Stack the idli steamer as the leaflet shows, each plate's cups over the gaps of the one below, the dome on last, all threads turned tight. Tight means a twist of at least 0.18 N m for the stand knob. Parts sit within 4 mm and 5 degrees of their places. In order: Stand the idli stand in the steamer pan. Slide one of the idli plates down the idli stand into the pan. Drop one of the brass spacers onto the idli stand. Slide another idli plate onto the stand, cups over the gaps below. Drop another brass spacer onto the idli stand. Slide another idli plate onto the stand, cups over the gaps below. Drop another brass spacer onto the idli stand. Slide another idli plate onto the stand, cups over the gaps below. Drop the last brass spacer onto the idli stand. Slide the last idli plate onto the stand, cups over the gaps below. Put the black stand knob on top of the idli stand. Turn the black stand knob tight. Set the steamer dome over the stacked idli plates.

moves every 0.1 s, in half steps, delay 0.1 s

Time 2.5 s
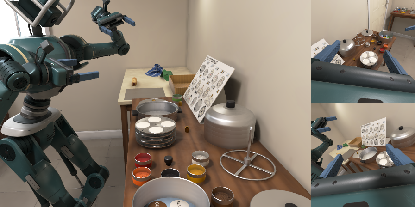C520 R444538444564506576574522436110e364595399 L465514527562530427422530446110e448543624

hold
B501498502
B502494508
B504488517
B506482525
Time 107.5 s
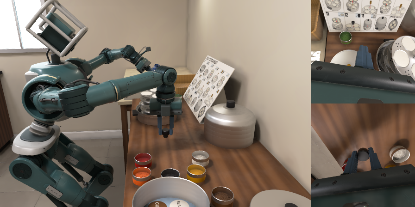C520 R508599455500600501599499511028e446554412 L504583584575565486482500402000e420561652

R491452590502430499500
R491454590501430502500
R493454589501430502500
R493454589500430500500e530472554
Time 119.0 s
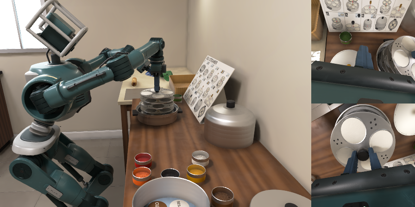C520 R501585538499600502530498595028e467544472 L503583584575565486481500402000e420561652

R502506499498608501500
R502506499498608501500e494486501
R502506499498610501500
R502506499498610501500
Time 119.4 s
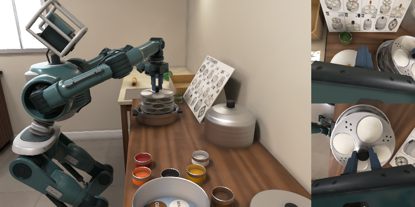C520 R501585538499600502591500542028e466541472 L503583584575565486481500402000e420561652

R502506499498608501500
R502506499498610501500e491482505
R502506499498610501500
R501506497498608501500
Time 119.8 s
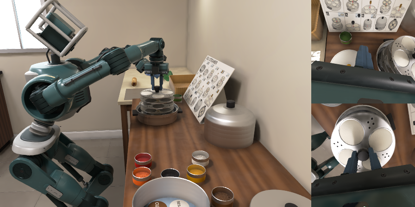C520 R501585538500600502592501461028e464537472 L503583584575565486481500402000e420561652

R501506497498610501500
R501506497498610501500
R502504499498610501500e487482510
R502504499498608501500
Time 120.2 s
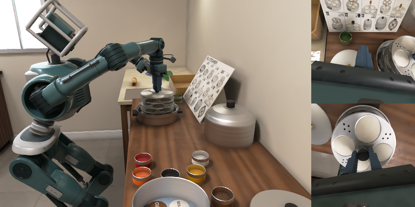C520 R500586539500600502533502406028e462533474 L503583584575565486481500402000e420561652

R501504497498610501500
R501504497498608501500
R501504497499608503500
R501504497500610500500e485478513
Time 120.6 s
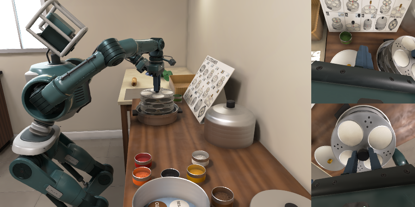C520 R500586539500600502453501412028e459530475 L503583584575565486481500402000e420561652

R501504497500610500500
R503504496498608501500
R503504496498608501500
R503502496500602500500
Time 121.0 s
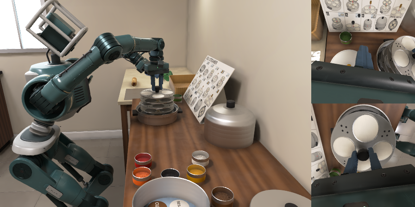C520 R500586539499600502406500466028e456526477 L503583584575565486481500402000e420561652

R503502496500562500500
R503502496500522500500
hold
hold
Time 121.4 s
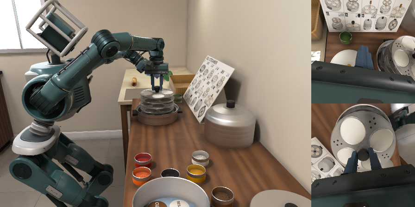C520 R500586539499600502401499515028e454524479 L503583584575565486481500402000e420561652

R503502496500500500511
hold
hold
hold
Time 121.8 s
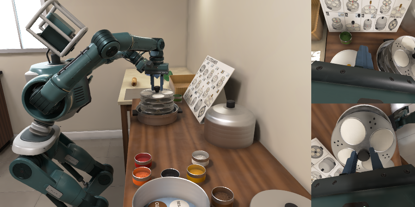C520 R501586538499600502401499515037e454524479 L504583584575565486481500402000e420561652

R499500503500492500500
R498500501500452500500
R500500500500412500500
R500498500500396500500
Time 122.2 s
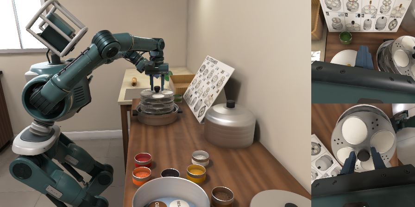C520 R500586538499600502400499499039e455525478 L503583584575565486481500402000e420561652

R500498500500392500500e514516492
R500498500500392500500
R500500500500392500500
R501500502500392500500
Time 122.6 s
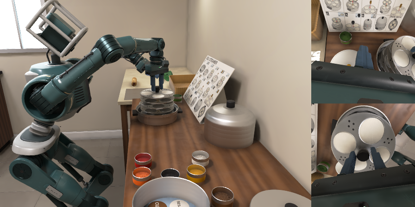C520 R501586538499600502440501420039e459530475 L503583584575565486481500402000e420561652

R500498500500392500500
R500498500500390500500
R500502500500390500500
R498502501500392500500e510514497
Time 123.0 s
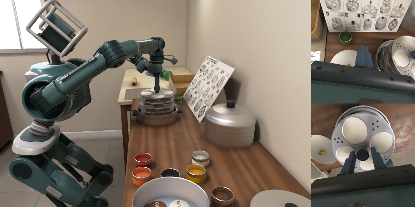C520 R501585538499600502519502402039e462534473 L503583584575565486481500402000e420561652

R498500501501392502500
R500500500501392502500 L500500500
R502502499500392500500
R500502500500390500500
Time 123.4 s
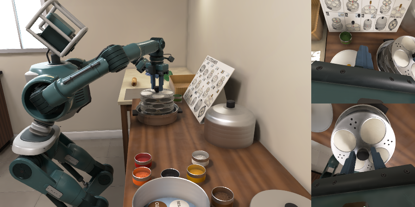C520 R501585538499600502585502448039e465538473 L504583584575565486481500402000e420561652

R498500501500392500500
R500500500500390500500e505510497
R500500500501390502500
R498500501501392502500
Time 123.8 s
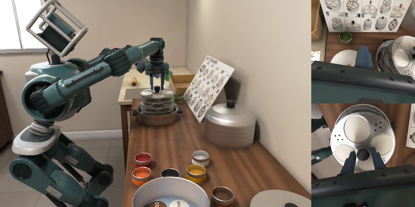C520 R501585538499600501596500528039e466541472 L504583584575565486481500402000e420561652

R500500500501390502500
R500500500502392499500
R501502502502392499500
R500500500500392500500
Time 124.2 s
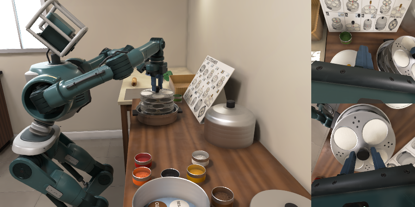C520 R501585538499600502544499590039e468545472 L504583584575565486481500402000e420561652

R498500501500390500500
R500500500500390500500e502504503
R500500500500400500500
R500500500500438500500
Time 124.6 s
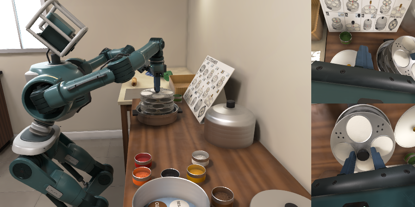C520 R501585538499600502464498593039e468546472 L504583584575565486481500402000e420561652

R500502500500478500500
hold
hold
R500500500500500500479
hold
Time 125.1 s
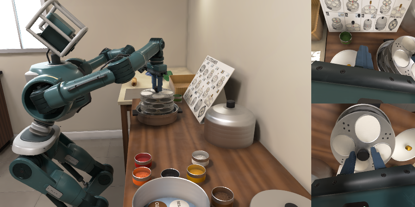C520 R501585538499600502447498585039e468547472 L504583584575565486481500402000e420561652

hold
hold
R500500500500508500500
R500500500500546500500
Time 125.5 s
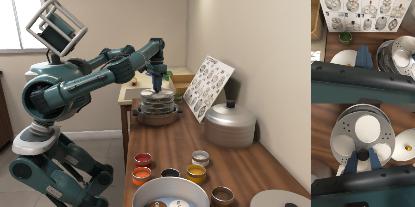C520 R501585538499600502448498585028e468547472 L504583584575565486481500402000e420561652

R500500500498588501500
R500502500498606501500
R500502500500610500500
R500504500498608501500
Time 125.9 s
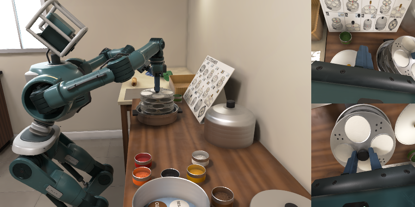C520 R501586538499600502510498599028e468545472 L504583584575565486481500402000e420561652

R500504500498608501500e494484501
R500504500498610501500
R500506500498608501500
R500506500498610501500
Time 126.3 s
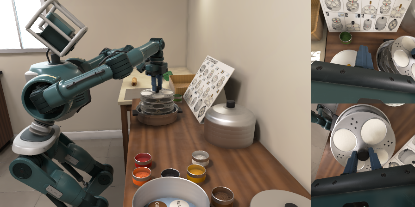C520 R501586538499600502580499560028e467542472 L503583584575565486481500402000e420561652

R500506500498610501500
R502506499498610501500
R502506499498608501500e490482506
R502506499498610501500
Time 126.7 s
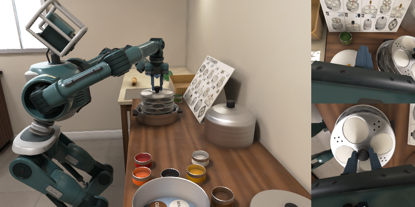C520 R501586538500600502598501481028e465538472 L503583584575565486481500402000e420561652

R502506499498610501500
R502506499498610501500
R502504499498610501500
R502504499498610501500
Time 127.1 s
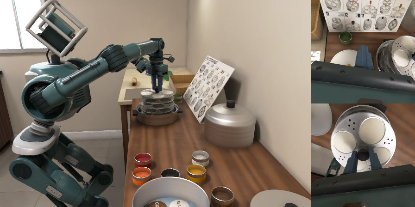C520 R500586538500600502551502414028e463535473 L503583584575565486481500402000e420561652

R502504499498610501500e487480510
R501504497499610503500
R501504497498610501500
R502504499498610501500
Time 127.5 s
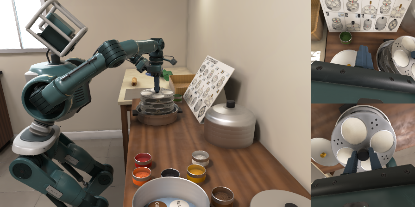C520 R500586539499600502471501404028e460531475 L503583584575565486481500402000e420561652

R502504499500608500500
R501504497500610500500e485478513
R501504497498610501500
R501502497498610501500
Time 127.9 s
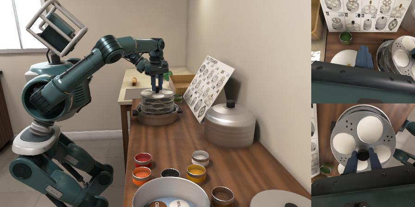C520 R500586539499600502410500457028e457526477 L503583584575565486481500402000e420561652

R503502496500602500500
R503502496500562500500
R503502496498522501500
hold
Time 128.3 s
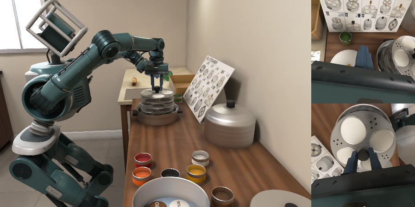C520 R500586539499600502401499515028e455524479 L503583584575565486481500402000e420561652

hold
R503502496500500500511
hold
hold
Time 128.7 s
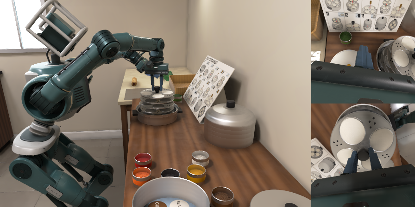C520 R501586538500600502401499516036e455524479 L504583584575565486481500402000e420561652

R498500501
R498500501498490501500
R498500501500452500500
R501500502500412500500
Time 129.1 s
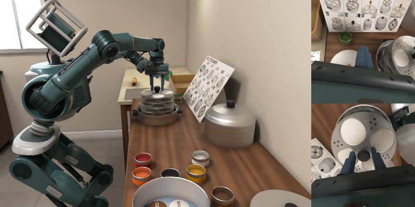C520 R501586538499600501400499508039e455525478 L504583584575565486481500402000e420561652

R500498500500396500500
R500498500500392500500
R500498500500390500500
R500500500501390502500e512516493
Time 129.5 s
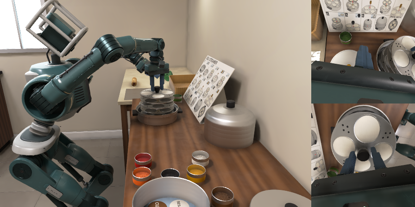C520 R501586538499600501424500435039e459529475 L504583584575565486481500402000e420561652

R500500500501390502500
R500498500500390500500
R500500500500390500500
R500500500500390500500
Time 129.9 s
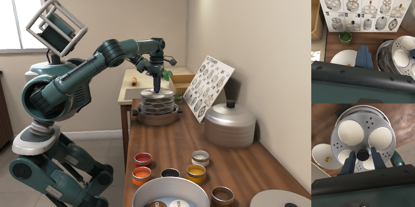C520 R501586538499600501498501400039e462533474 L504583584575565486481500402000e420561652

R500500500500390500500
R499500503502392499500
R500502500501392502500
R500500500501392502500e506512499
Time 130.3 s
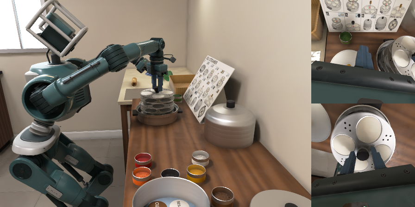C520 R501586538499600502573501431039e464538473 L504583584575565486481500402000e420561652

R500500500500392500500
R500500500502390499500
R500502500501390502500
R500502500500390500500
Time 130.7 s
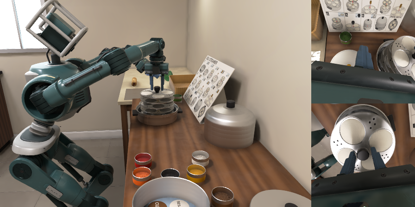C520 R501586538499600502600501507039e466541472 L504583584575565486481500402000e420561652

R499500503500390500500
R498500501500392500500
R500500500501392502500
R500500500501392502500
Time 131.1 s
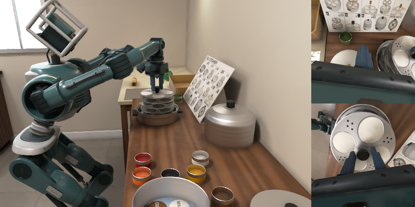C520 R501586538499600501569499572039e467544472 L504583584575565486481500402000e420561652

R500500500500392500500e503506501
R498502501500390500500
R500500500500392500500
R500500500501400502500
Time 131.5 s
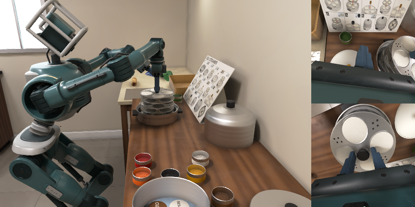C520 R501586538499600501493499600039e468546472 L504583584575565486481500402000e420561652

R500500500501436502500
hold
hold
hold
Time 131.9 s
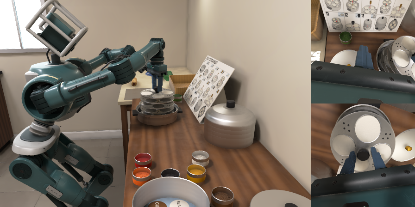C520 R501586538499600502447498585039e469548472 L504583584575565486481500402000e420561652

R500500500500500500479
hold
hold
hold
hold
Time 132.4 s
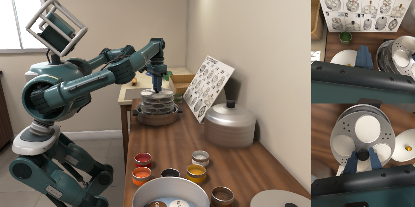C520 R501586538499600502447498585029e469548472 L504583584575565486481500402000e420561652

hold
R500500500499526498500
R500502500499570498500
R500502500499598498500
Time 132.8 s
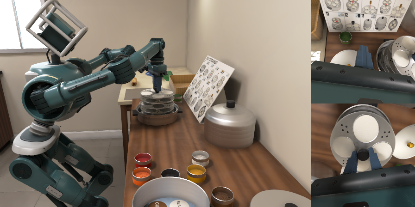C520 R501586538499600502470498595028e469547472 L504583584575565486481500402000e420561652

R500504500499608498500e495484498
R500504500497608499500
R500506500497610499500
R500506500497608499500
